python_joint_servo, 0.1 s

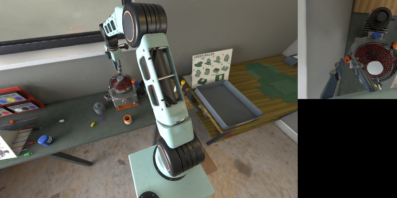R joints -3 41 12 73 -12 54 -96, 677 110 1054, 22 2 -97, -90 -39 -21, 31. Torso joints 410. Base. Camera -9 111 1538, 57 -20 -79, -33 -94 0
arm.servo_j([-0.047, 0.716, 0.215, 1.277, -0.204, 0.943, -1.674])
arm.gripper.move(0.031)
torso.move(0.410)
base.move(0.000, 0.000, 0.000)

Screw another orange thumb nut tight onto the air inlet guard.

arm.servo_j([-0.067, 0.715, 0.187, 1.277, -0.187, 0.944, -1.567])
arm.gripper.move(0.020)
